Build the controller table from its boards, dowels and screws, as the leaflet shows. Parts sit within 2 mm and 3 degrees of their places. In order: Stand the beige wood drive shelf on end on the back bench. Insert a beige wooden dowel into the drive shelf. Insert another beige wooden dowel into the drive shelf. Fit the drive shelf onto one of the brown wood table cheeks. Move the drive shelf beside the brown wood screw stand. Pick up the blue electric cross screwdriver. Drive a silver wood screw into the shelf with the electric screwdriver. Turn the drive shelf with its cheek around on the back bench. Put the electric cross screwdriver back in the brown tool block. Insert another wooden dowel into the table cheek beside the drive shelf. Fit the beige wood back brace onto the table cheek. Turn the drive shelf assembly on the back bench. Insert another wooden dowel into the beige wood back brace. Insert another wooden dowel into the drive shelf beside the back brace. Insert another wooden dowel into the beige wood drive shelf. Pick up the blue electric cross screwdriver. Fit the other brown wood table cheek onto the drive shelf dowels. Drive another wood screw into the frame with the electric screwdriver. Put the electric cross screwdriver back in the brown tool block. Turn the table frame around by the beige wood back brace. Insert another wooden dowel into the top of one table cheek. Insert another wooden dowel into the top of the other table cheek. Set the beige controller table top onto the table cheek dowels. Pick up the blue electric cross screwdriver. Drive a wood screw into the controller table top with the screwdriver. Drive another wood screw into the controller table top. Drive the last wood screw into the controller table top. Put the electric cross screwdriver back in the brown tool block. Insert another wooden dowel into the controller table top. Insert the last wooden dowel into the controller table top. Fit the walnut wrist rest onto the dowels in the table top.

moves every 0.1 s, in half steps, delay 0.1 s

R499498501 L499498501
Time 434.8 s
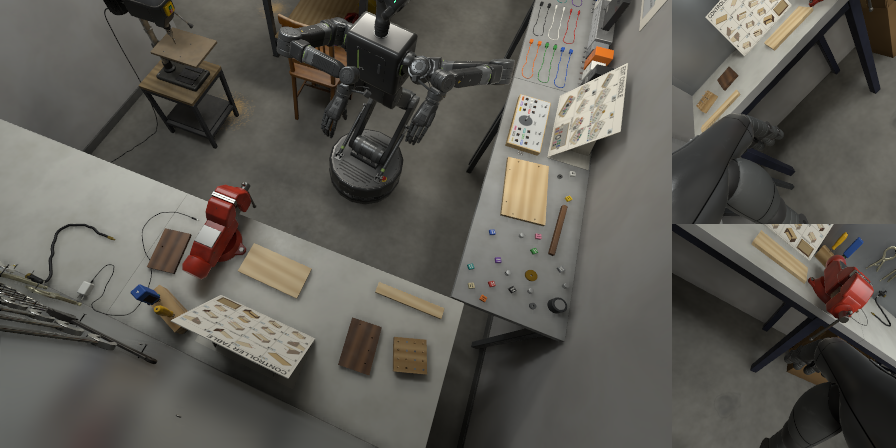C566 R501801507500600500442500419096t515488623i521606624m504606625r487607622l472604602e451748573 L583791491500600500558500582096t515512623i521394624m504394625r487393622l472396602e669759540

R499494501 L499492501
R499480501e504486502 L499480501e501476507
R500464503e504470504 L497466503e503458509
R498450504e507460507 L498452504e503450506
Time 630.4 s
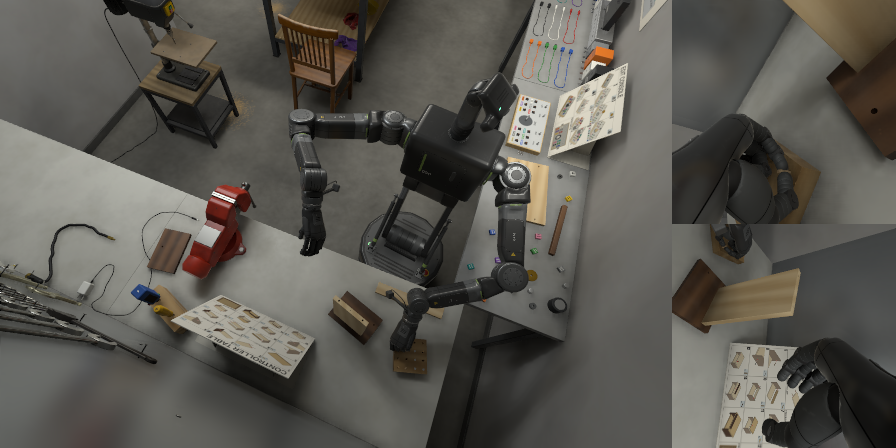C566 R473761353450582471550500413044t515517624i521576625m504576625r487577621l473578610e469743459 L556836282516596478559509580000t518463606i519447607m506457570r490460562l479461556e640772327

L496466507499502501500i501506497m500500497r500500497l500500498e500478494
L481462518496508501500
L462464533494512500500m500500497r500499498l500499498
L441476551496514498500
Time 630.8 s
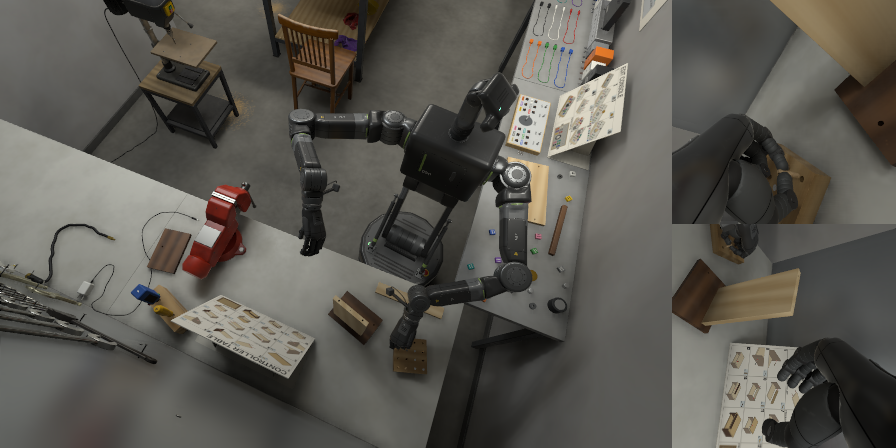C566 R473761353450582471550500413044t515517624i521576625m504576625r487577621l473578610e469743459 L554829283514596476561510579000t518463606i519447607m506457566r490460558l479460553e640768326

L426494559499516499500
L425514555503518500500m500499498r499499499l500499499
L435530542504516502500e447516517
L461534526504512502500e461510512
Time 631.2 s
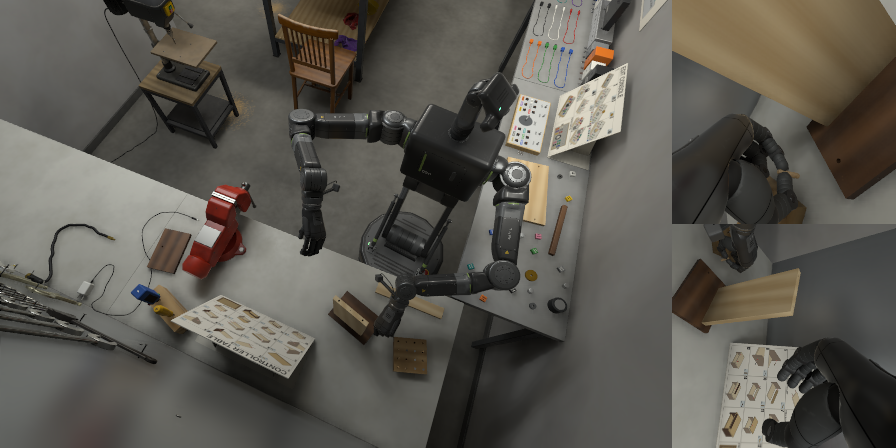C566 R473761354450582471550500413044t515517624i521576625m504576625r487577621l473578610e469743459 L540828294512596474570511571000t517463606i519447608m506456564r490459557l479459552e630769327

L481530512503508500500m500499500r500498499e479512509
L497516503
hold
hold
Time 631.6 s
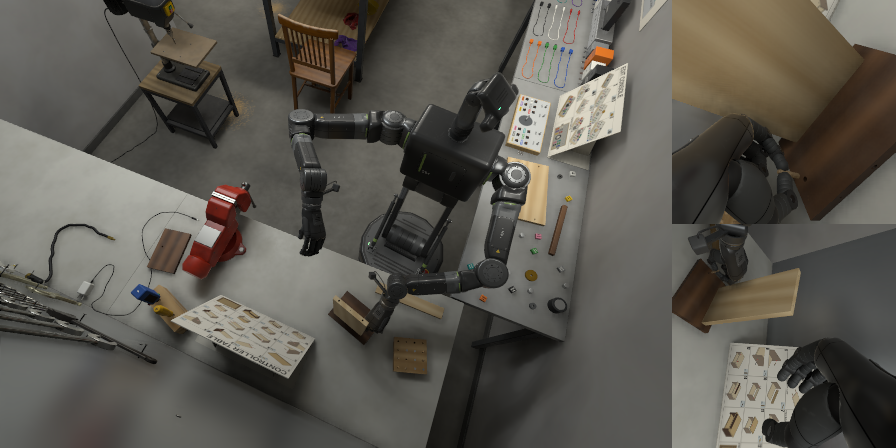C566 R473761353450582471550500413044t515517624i521576625m504576625r487577621l473578610e469743459 L534834297511596475574509567000t517463606i519447608m506455563r490457556l478459551e624771330

hold
L504508504496500501500t501493497
L506514506493500501500t501491496i501508496
L506514503i501508495
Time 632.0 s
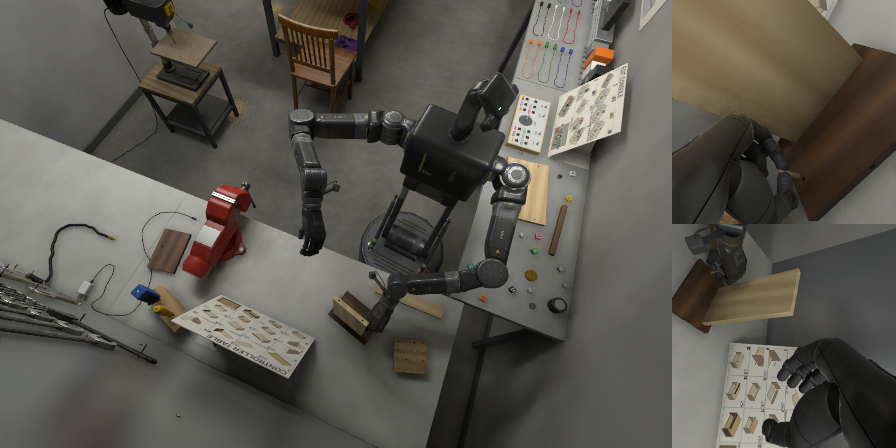C566 R473761354450582471550500413044t515517624i521576625m504576625r487577621l473578610e469743459 L534836298511596473574510566000t517463606i519447608m506455563r490457556l478459551e625772330

L503508497t502490495i502509495
L503508497499500501500
L503508500
hold
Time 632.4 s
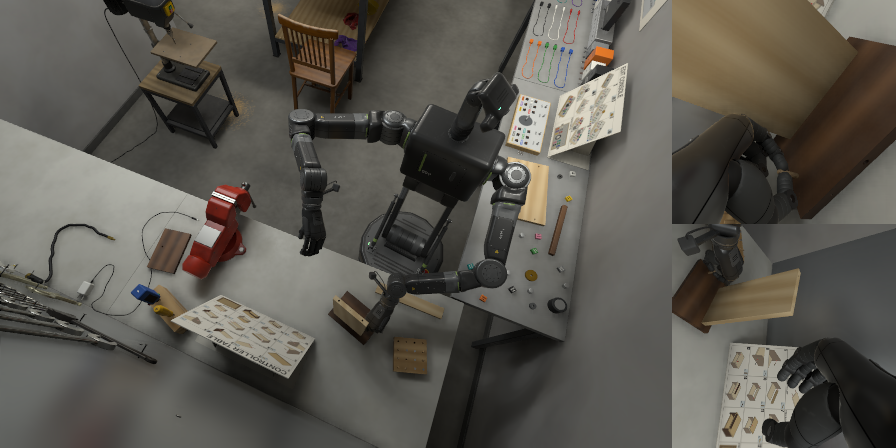C566 R473761354450582471550500413044t515517624i521576625m504576625r487577621l473578610e469743459 L534838297510595471574512566000t517463606i519447608m506455563r490457556l478459551e625773330

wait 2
Lt502484490i503515490m500500501r500500501
L501500501t504476484i505521483l500500501
L501498501t504475482i505522481
L501500501i505523481r500500499l500499500
L503506500m500500499
L503512500
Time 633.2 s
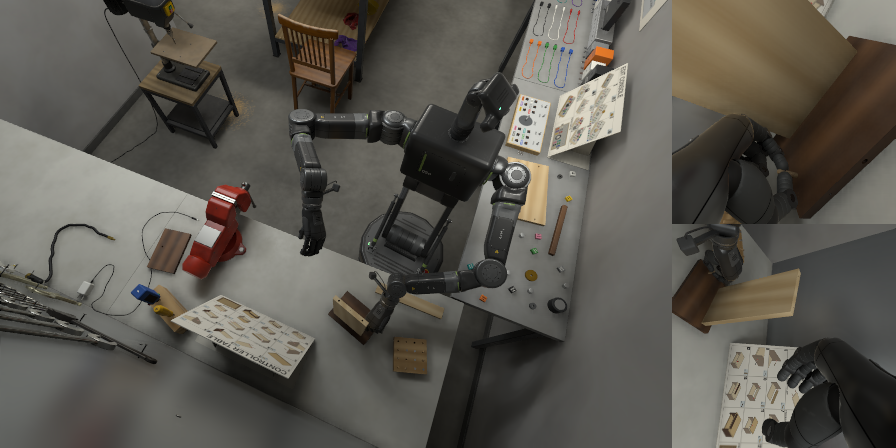C566 R473761353450582471550500413044t515517624i521576625m504576625r487577621l473578610e469743459 L534838297510595471574512566000t517462606i519447608m506455564r490457557l478458552e625774330

L504518502i506523480
L504522502
L504524502
L506526500
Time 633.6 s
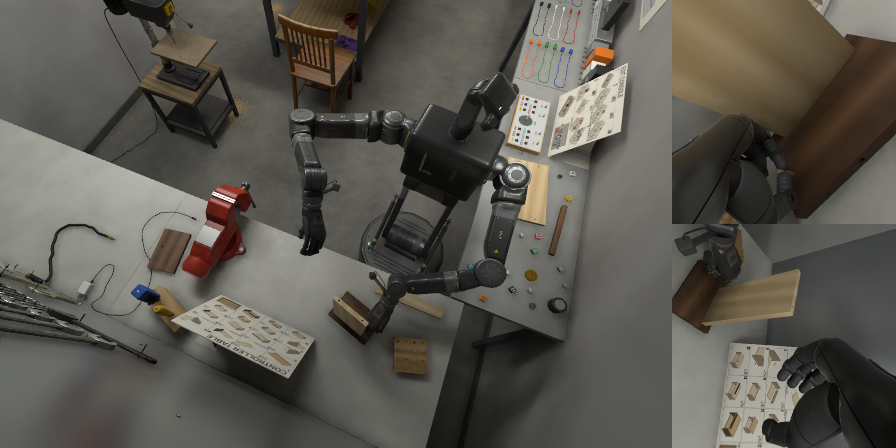C566 R473761354450582471550500413044t515517624i521576625m504576625r487577621l473578610e469743459 L534839297510595471574513566000t517462606i519447608m506455563r490457556l478458551e624775331

hold
hold
hold
L504518502
L503510500
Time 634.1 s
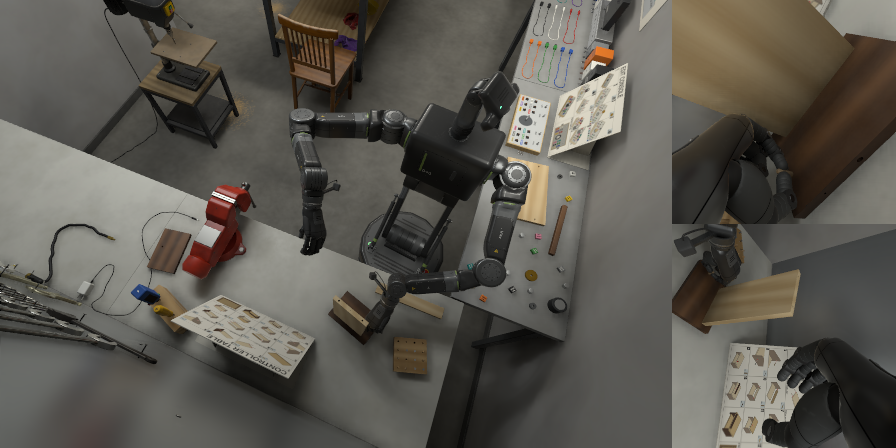C566 R474761354450582471550500413044t515517624i521576625m504576625r487577621l473578610e469743459 L534840297509595471574513566000t517462606i519447608m506455563r490457556l478458551e624775331

L503504500
L501498501t503481487i504519486
Lt501493496i502507496
L501498501t500501500i500499500
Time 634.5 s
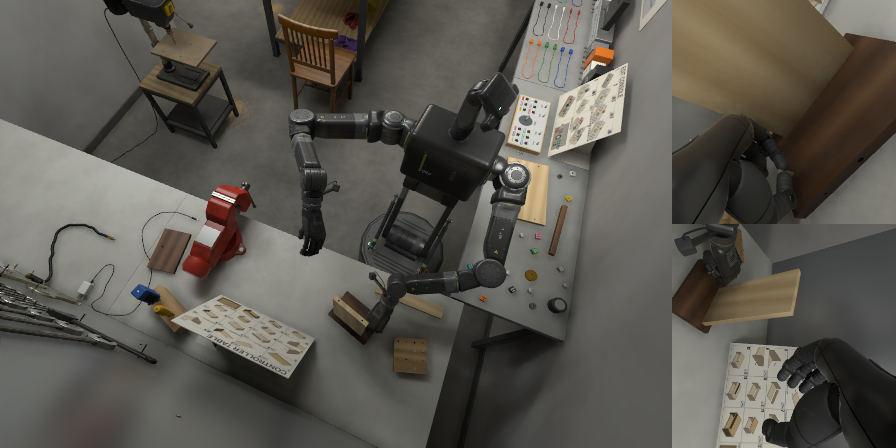C566 R473761353450582471550500413044t515517624i521576625m504576625r487577621l473578610e469743459 L534839297510595472574512566000t517462606i519447608m506455563r490457556l478458551e624775331

L501498501t500501500
Lt500502500i499498500
Lt500503500i499497500
Lt500506501i499493500m500501502r500501501l500501501
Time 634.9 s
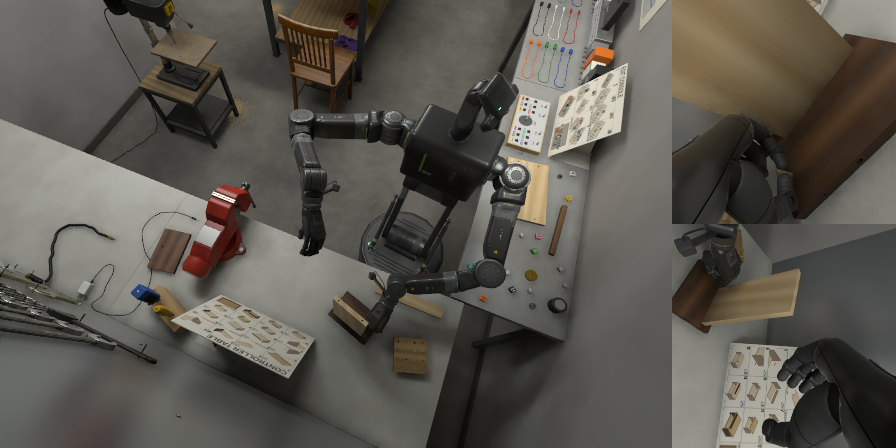C566 R473761354450582471550500413044t515517624i521576625m504576625r487577621l473578610e469743459 L534839297510595472574512566000t517464606i519445608m506455563r490457556l478458551e624775331

Lt500505500m500501505r500502504
Lt500501500m500500506l500501503
Lm500500506r500501507l501502506
L503494500i500499499m500500506l501501504
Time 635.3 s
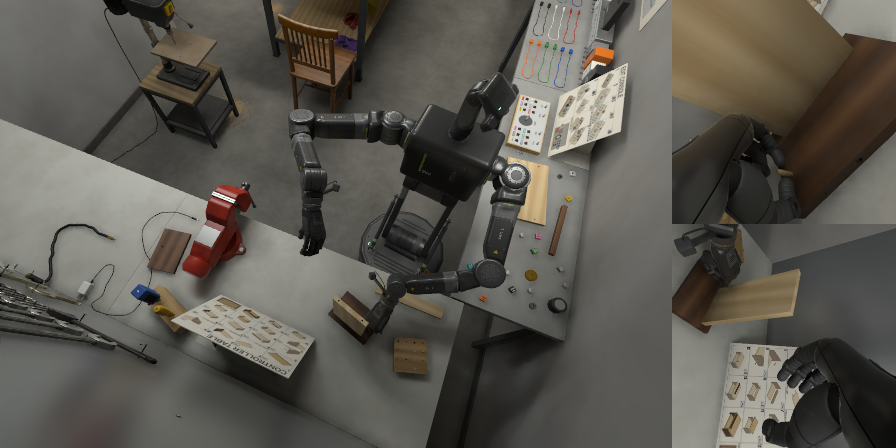C566 R473761354450582471550500413044t515517624i521576625m504576625r487577621l473578610e469743459 L534839297510595472574512566006t517468606i518439608m506456568r490459560l478459554e624775331

L503482500m500500502r500500504l500500503
L504468502m500500502r500500502l500500502e503478492
L515458510m500500502
L528460521
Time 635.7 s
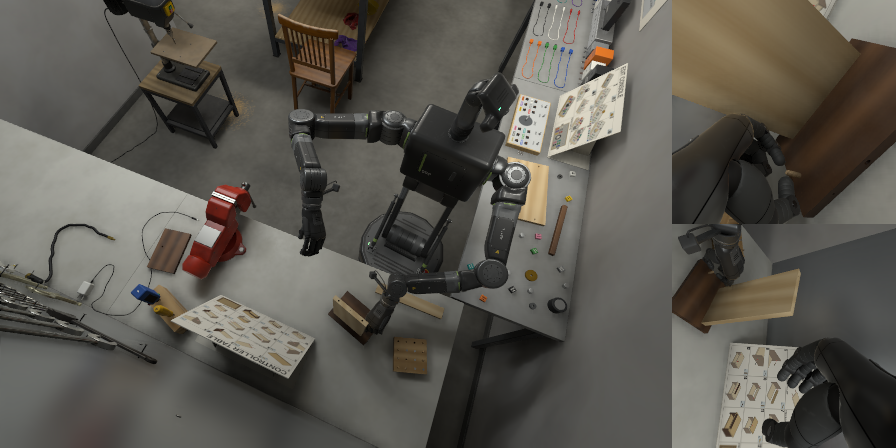C566 R473761353450582471550500413044t515517624i521576625m504576625r487577621l473578610e469743459 L534835297510595471574512566005t517468606i518439607m506456572r490459565l478460558e625773330

L533468521r500500501
L528480518l501501501
L518490510
hold
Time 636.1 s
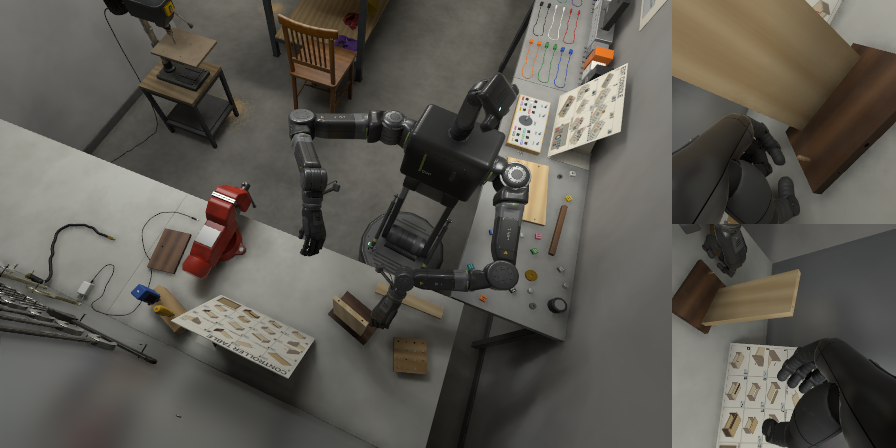C566 R473761354450582471550500413044t515517624i521576625m504576625r487577621l473578610e469743459 L540830301510595471574512566005t517468606i518438607m506456574r490460566l479461559e631770327

hold
hold
hold
Lt501500501i499499502m500501501
Lt501507509i499490511m499501510r500501505l500500501
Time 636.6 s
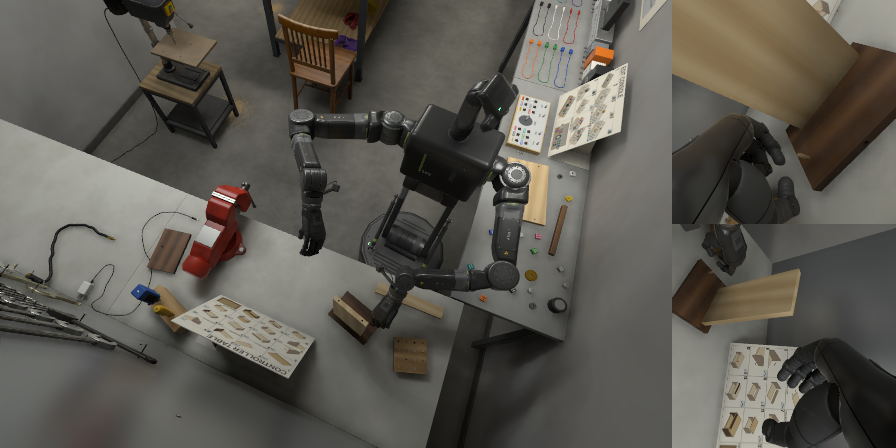C566 R473761353450582471550500413044t515517624i521576625m504576625r487577621l473578610e469743459 L540830302510595472574512566005t517468606i518438608m506456574r490460566l479461560e632770327

Lt501520517i498475518m498486535r499501523l501502514
Lt499534515i502464513m497463546r496473550l499490538
Lt498534507i502469503m498442536r497439548l494458546
Lt498523501i504484499m500458517r499441527l491438527
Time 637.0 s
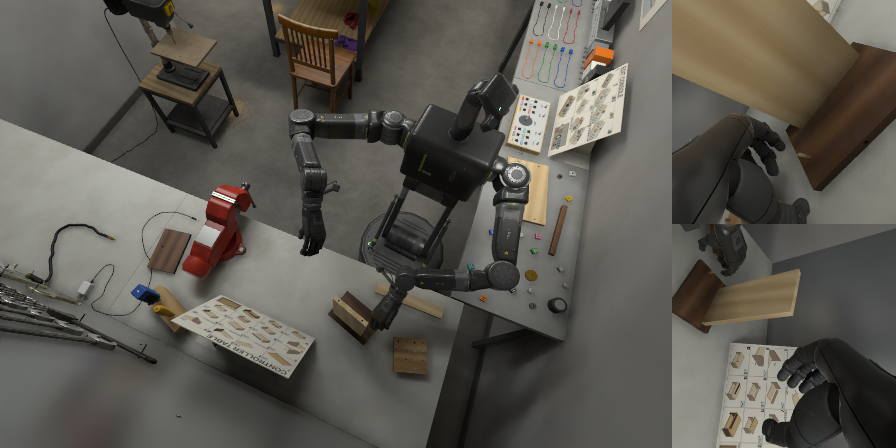C566 R473761354450582471550500413044t515517624i521576625m504576625r487577621l473578610e469743459 L540830302510595472574512566061t517495624i517405626m504433618r488448609l479459590e632770327

Lt498512499i503494499m501476502r500461504l494448503
Lm500489499r500485498l500479495
Lm500493499r500493499l500491495
Ll500495497
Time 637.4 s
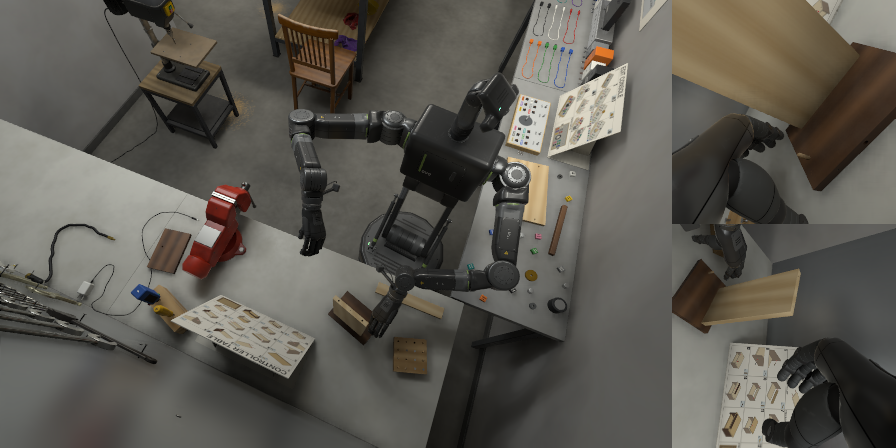C566 R473761354450582471550500413044t515517624i521576625m504576625r487577621l473578610e469743459 L540830302510595472574512566096t515512623i521396625m504396626r487395622l473401605e632770327

L507490504501498501500t500495502i500505501m500507500r500505500l500505502
L514478509506496503500t500489502i500511501m500512500r500512500l500511505
L526470519507492504500t500489501i500510500m500511500l500507503
L540466531510490505500t500489500i500506499m500512500r500510499l499503501
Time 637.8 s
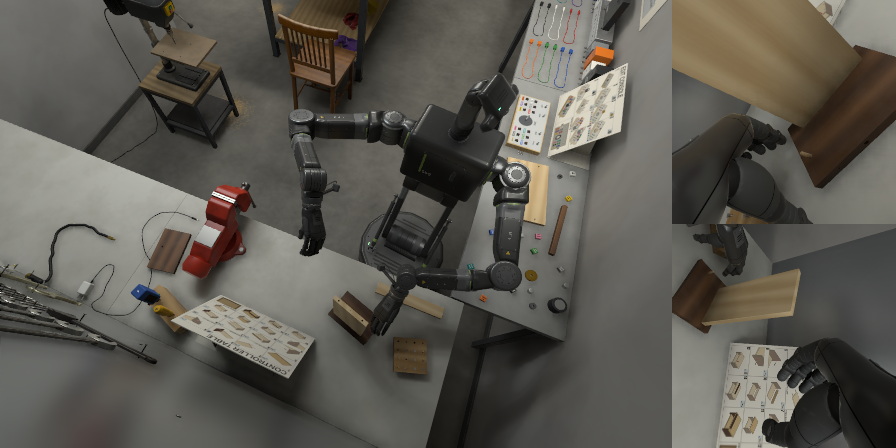C566 R473761353450582471550500413044t515517624i521576625m504576625r487577621l473578610e469743459 L542827303509596474573511568086t515506625i521406627m504403625r487402622l473409609e633769327

L551472542511488503500i500506499m500505500r500504500e538486491
L555480547511488503500i500503500m500505500r500505500
L557494551511488500500t500497499i500503500r500504500
L557506551511488500500t500493501i500506500m500505500r500504500
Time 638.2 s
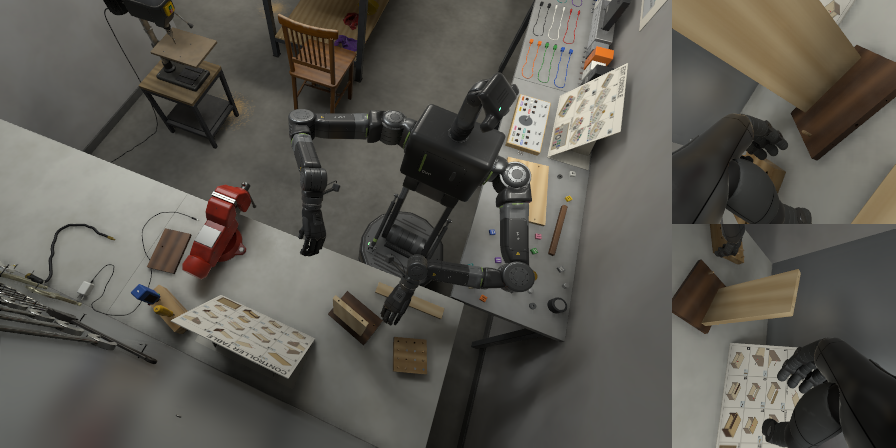C566 R473761354450582471550500413044t515517624i521576625m504576625r487577621l473578610e469743459 L551822312508598482566509574069t515496625i521412626m504412626r488410622l473413610e641767325

L552516549511486500500t500499500i500501500m500501500
L550526547511484500500t500492500i500503500m500502500
L540530539510486499500t501478497i500510499m500506499e515516505
L529528528507490499500t500502500i500499500m500499500e507512504
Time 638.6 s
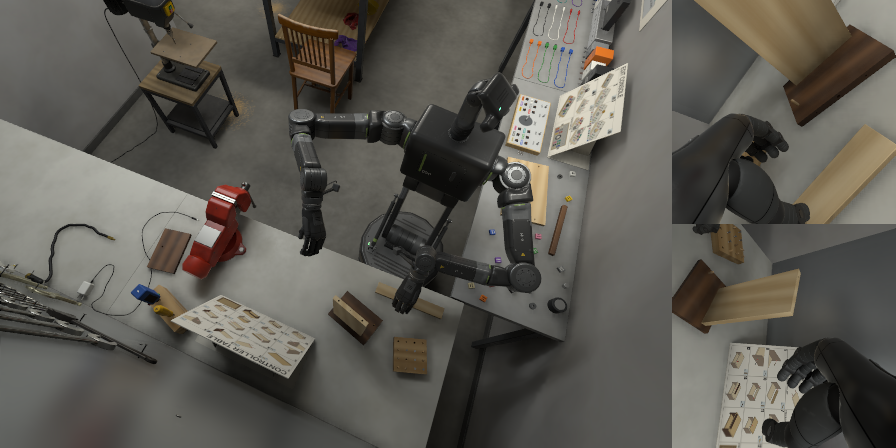C566 R473761354450582471550500413044t515517624i521576625m504576625r487577621l473578610e469743459 L562827322509599490558503581058t515489625i521416626m504415625r488413622l473413610e648771326

L518518516504492499500t500509500i500495500
hold
L503500503
hold
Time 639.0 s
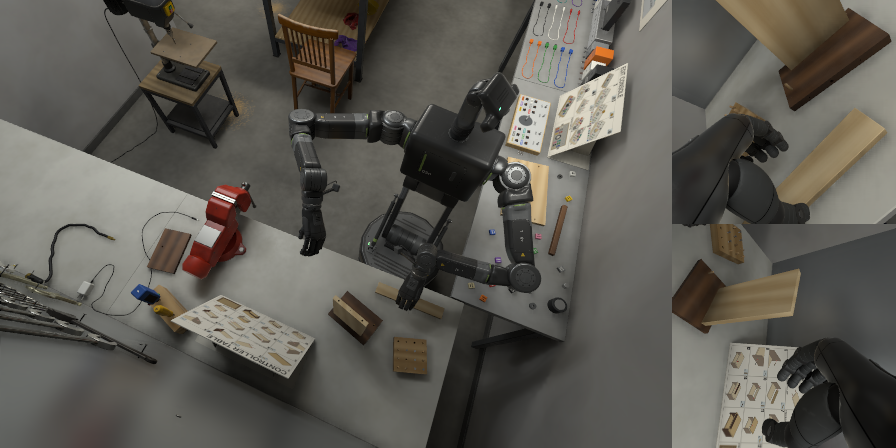C566 R473761353450582471550500413044t515517624i521576625m504576625r487577621l473578610e469743459 L564830325510599493555500584063t515492625i521414626m504414626r488413622l473413610e649773327

hold
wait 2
L504516499
L504532499500502500500
L504538499
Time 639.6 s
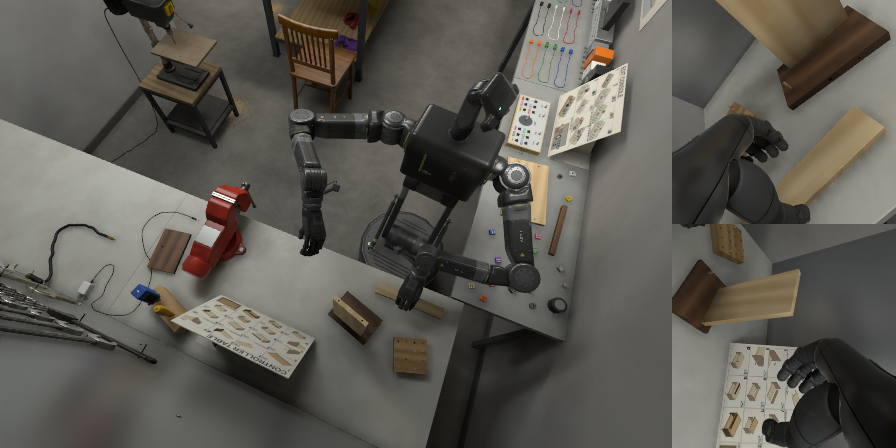C566 R473761354450582471550500413044t515517624i521576625m504576625r487577621l473578610e469743459 L565832325510599493555500584064t515493625i521414626m504413625r488413622l473413610e649773327

L503534500
L503528500
L503522500
L503514500
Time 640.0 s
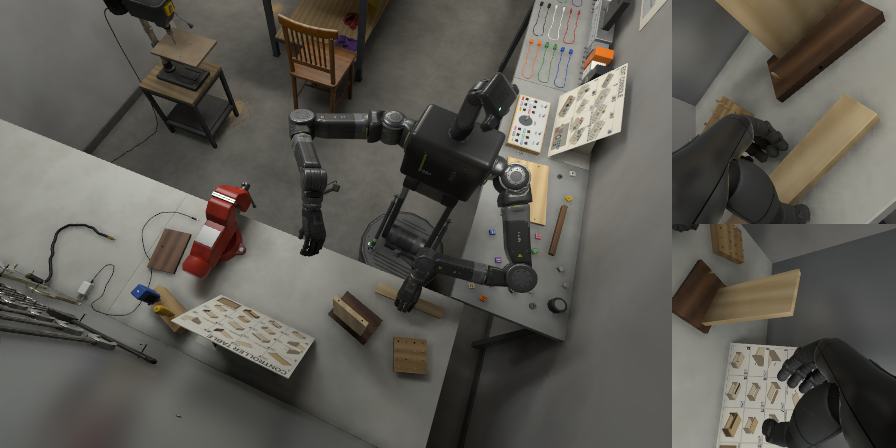C566 R473761353450582471550500413044t515517624i521576625m504576625r487577621l473578610e469743459 L565839325510599493555500583064t515493625i521414626m504413625r488413622l473413610e650777328

hold
hold
Lt500498500i501502500m500503500r500503500l500499499
Lt500496500i501505500m500505500r500505500l500501499
Lm500505500r500505500
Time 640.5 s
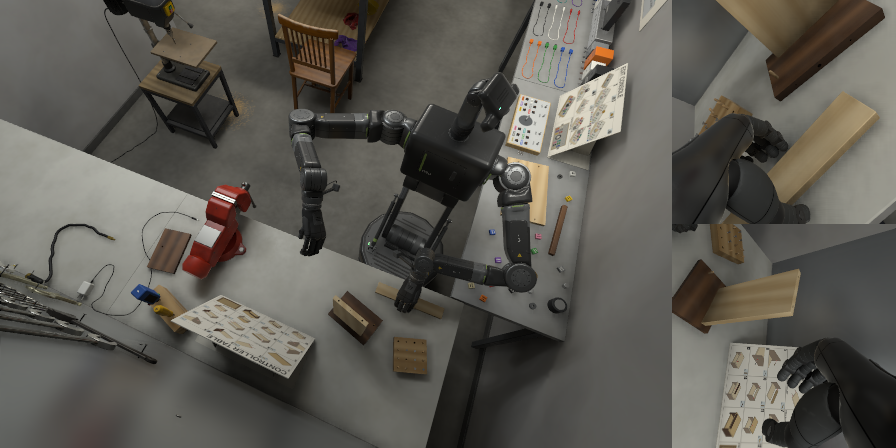C566 R473761354450582471550500413044t515517624i521576625m504576625r487577621l473578610e469743459 L565840325510599493555501583064t515493625i521414625m504414626r488413622l473414610e650778328

Li500505500m500505500r500505500l499499499
Lt500496500i500505500m500505500r500505500l499497498
Li500505500m500505500r500505500l499497498
Lt500496500i500505500m500505500r500505500l499492498
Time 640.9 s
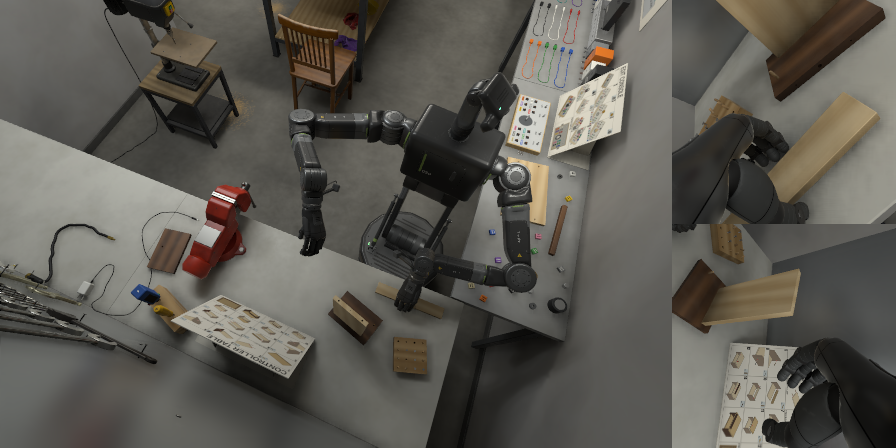C566 R473761354450582471550500413044t515517624i521576625m504576625r487577621l473578610e469743459 L565840325510599493555501583056t515490625i521417625m504421626r488420622l473418611e650778328

Lt500496500i500505500m500505500r500505500
Lt500496500i500505500m500505500r500505500
Lt500495500i500505500m500506500r500505500
Lt500495500i500505500m500501500r500505500
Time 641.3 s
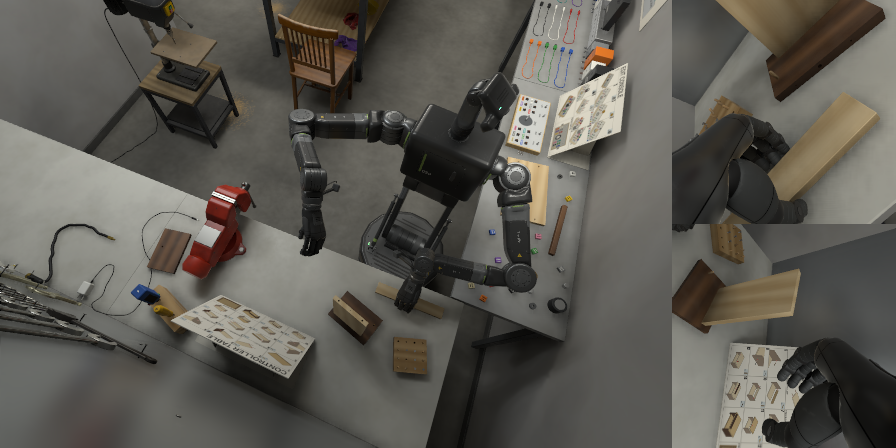C566 R473761354450582471550500413044t515517624i521576625m504576625r487577621l473578610e469743459 L565840325510599493555501583049t515487625i521419625m504427626r488426622l472410609e650778328

Lt500495500i500505500r500505500
Lt501500500i500505500r500505500
Li500505500r500506500
Li500505500r500500499
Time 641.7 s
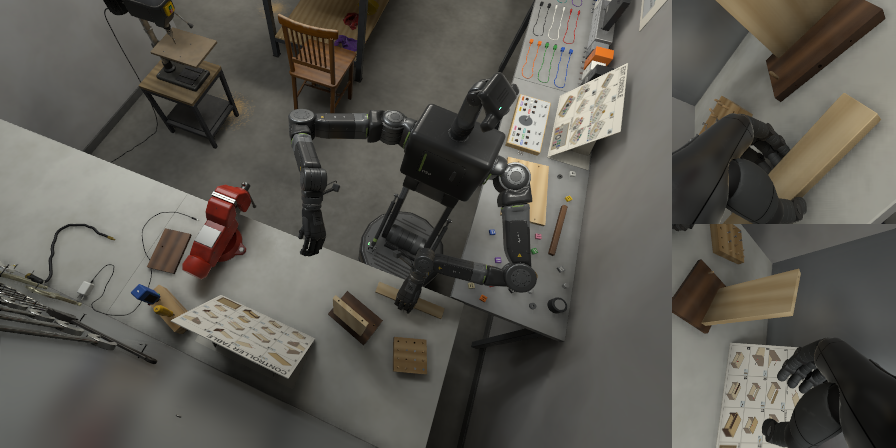C566 R473761353450582471550500413044t515517624i521576625m504576625r487577621l473578610e469743459 L565840324510599493555501583046t515486625i521423626m504428626r488433622l472410609e650778328

Li500506500r500499499
hold
Li500506500
Li500507500
Li500507500
Li500508499
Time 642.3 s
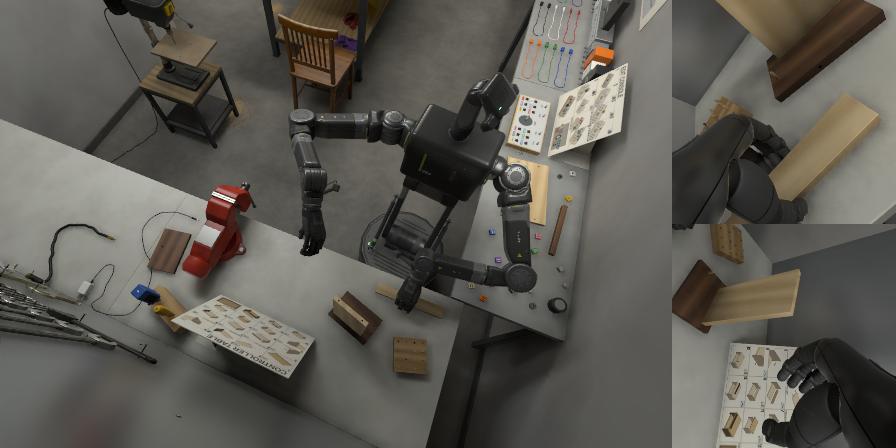C566 R473761354450582471550500413044t515517624i521576625m504576625r487577621l473578610e469743459 L564840324509599492555501583044t515487625i521426626m504428626r488432621l472410609e650778328

Lt500489499i500507498m500503499
Lt501479496i500512497m500506498r500501500
Lt502471494i500515496m500507498r500503500l500501500
Lt502474494i500517496m500507498
Lt501474494i500518496m500509498l500501500
Lr500504499l500502501
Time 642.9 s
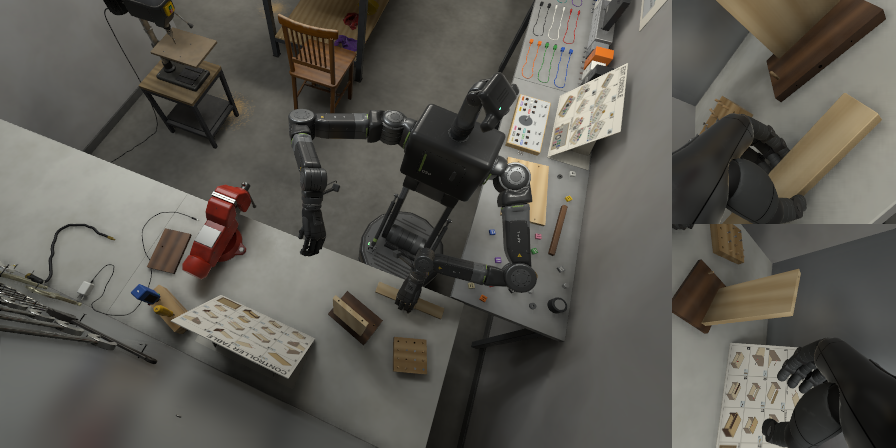C566 R473761354450582471550500413044t515517624i521576625m504576625r487577621l473578610e469743459 L565840324509599492555501583040t516483624i521427626m504429625r487432622l472411609e650778328

hold
hold
R511484495503498497500 L504486504503500500500l500499500
R523472484507496493500 L504468504504500502500e506478492
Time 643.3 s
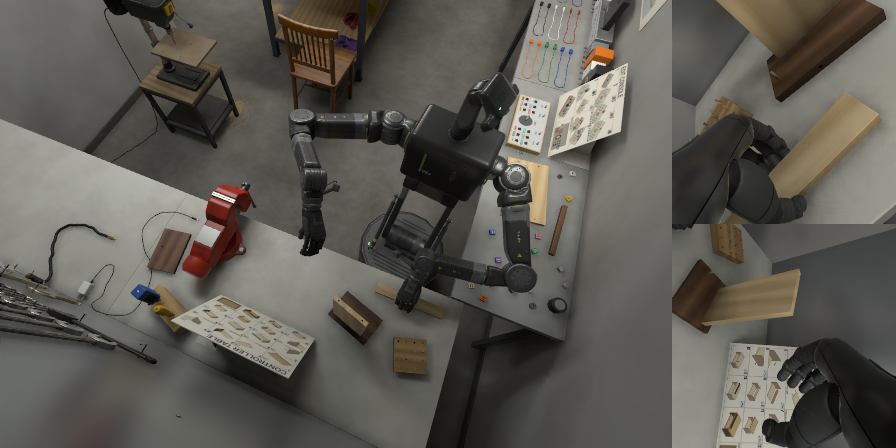C566 R473761354450582471550500413044t515517624i521576625m504576625r487577621l473578610e469743459 L565840324509599492555501583040t516483624i521428626m504430625r487433621l472413610e650778328

R548470466507494490500 L502448496508502509500
R571480452507492490500 L500440492512504516500t501477495i499516496m500507498l500498499
R585488444506492492500 L496432487518504525500t501474494i499517496m501508497
R591492442504492493500 L491428484522506529500t502473494
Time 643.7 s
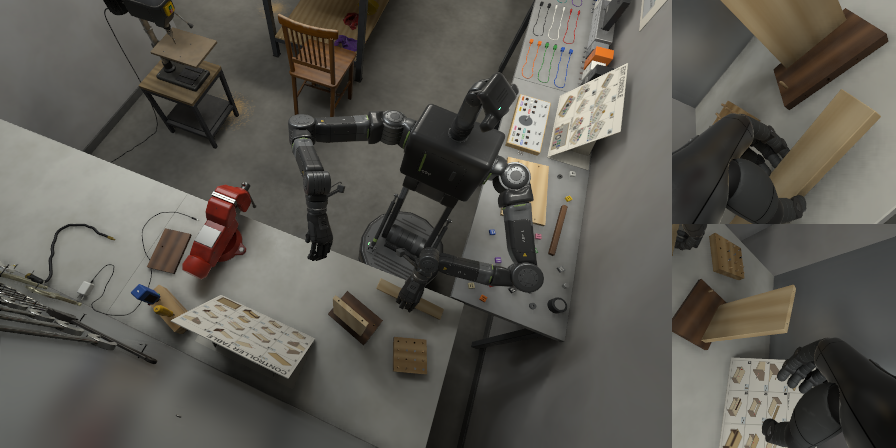C566 R482757347457586474554501416044t515517624i521576625m504576625r487577621l473578610e470740449 L564832324504600498556500583040t515484625i521428626m504430626r487435621l472412610e654773327

R592496443503492494500e522482424 L484428480523506530500
R592496443502492493500e526480426 L477428475522504532500l500497499
R592496446502492493500 L472430471522504532500
R592496446500490494500 L468430467522504532500
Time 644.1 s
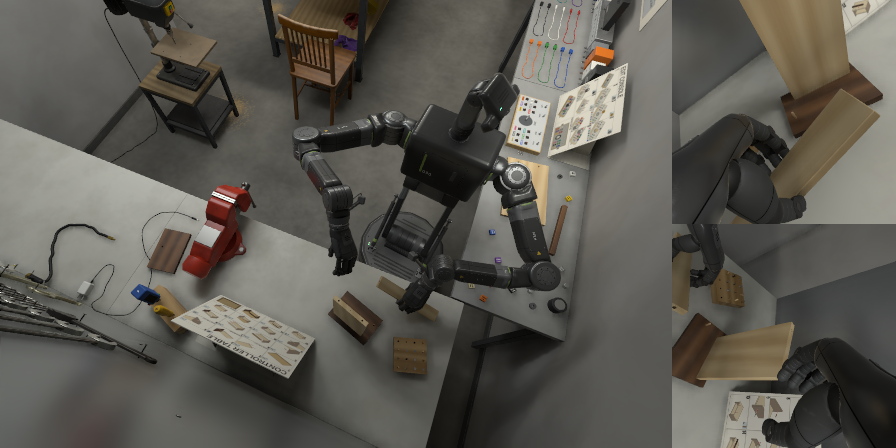C566 R501756335463589474558501419044t515517624i521576625m504576625r487577621l473578610e475737433 L560817321483598514559499580039t515484625i521428626m505430626r487435621l473414610e663769327

R592494446500490494500 L467432465522504532500
R592492449500490494500 L467436465522504532500e504490499
R593490447500490494500 L467440465520504533500e501494499
R592488449500488494500 L467446465520504533500
